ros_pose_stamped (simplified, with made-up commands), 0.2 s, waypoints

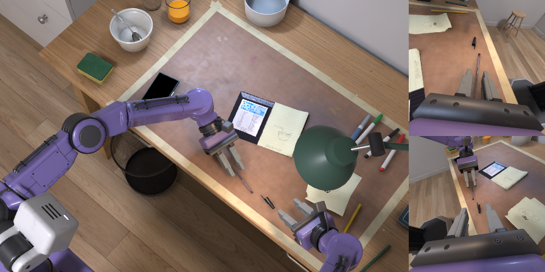R 572 -261 118, 21 80 -55, 97 -26 0, 40. L 605 -58 19, -21 -81 -55, -97 26 -1, 24. Camera 63 -437 1605, 32 29 -90, 65 -76 -2
right_pose: {position: {x: 0.5723, y: -0.2612, z: 0.1178}, orientation: {x: -0.698, y: -0.537, z: -0.375, w: 0.288}}
right_gripper: {position: 0.0405}
left_pose: {position: {x: 0.6052, y: -0.0575, z: 0.0188}, orientation: {x: 0.535, y: -0.700, z: 0.289, w: 0.374}}
left_gripper: {position: 0.0240}

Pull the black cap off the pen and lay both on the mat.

right_pose: {position: {x: 0.5725, y: -0.2610, z: 0.1178}, orientation: {x: -0.698, y: -0.538, z: -0.375, w: 0.288}}
left_pose: {position: {x: 0.6052, y: -0.0575, z: 0.0184}, orientation: {x: 0.535, y: -0.700, z: 0.289, w: 0.374}}
left_gripper: {position: 0.0396}
